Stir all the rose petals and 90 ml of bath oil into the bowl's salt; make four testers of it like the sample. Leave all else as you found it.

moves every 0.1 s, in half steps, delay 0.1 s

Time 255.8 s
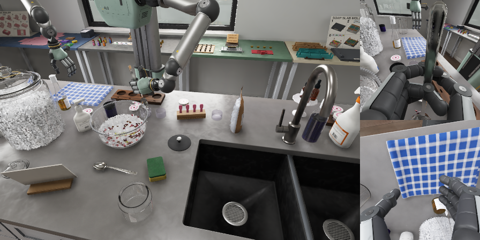C537 R324629549500600500597500474078t500450645i523546647m500546647r477547647e279525599 L436622491418525551553500585000t500524639i523524614m500522579r477528608e528543505

L501498503
hold
hold
hold
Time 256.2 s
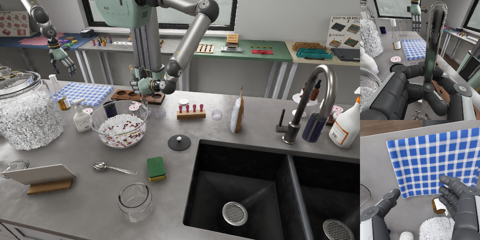C537 R324629549500600500597500474078t500450645i523546647m500546647r477547647e279525599 L436622491418525552553500585000t500524639i523524614m500522579r477528608e528543505

hold
hold
L498498503
hold
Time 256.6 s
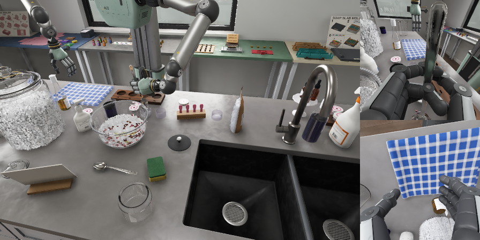C537 R324629549500600500597500474078t500450645i523546647m500546647r477547647e279525599 L436622491418525552553500585000t500524639i523524614m500522579r477528608e528543505

hold
hold
L500488504
L501476503
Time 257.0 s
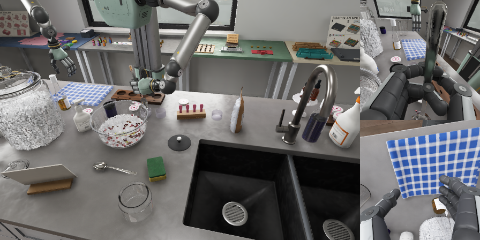C537 R324629549500600500597500474078t500450645i523546647m500546647r477547647e279525599 L436621491418525552553500585000t500524639i523524614m500522579r477528608e528543505

L501460503
L501444503
L499426502
L499412502498498499500
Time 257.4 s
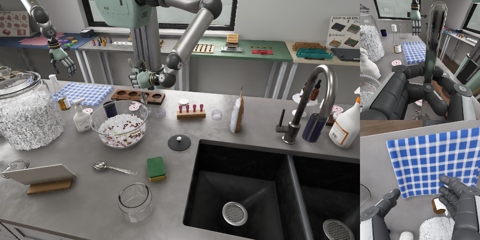C537 R324629549500600500597500474078t500450645i523546647m500546647r477547647e279525599 L436610491418525551553500585000t500524639i523524614m500522579r477527608e532539510

L498400503
L495400497498498499500
L477436461497496498500
L457474424497496498500
